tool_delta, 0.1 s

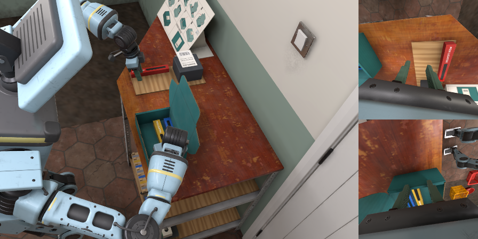R 31 1034 613, -9 96 25, -94 0 -33, 45. L -101 1012 1018, 25 97 1, -2 0 100, 41. Base. Camera 1120, 6 79 61, 100 -8 0

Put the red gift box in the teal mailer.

R501500505499500501501 L509550507496500484500 B500500500
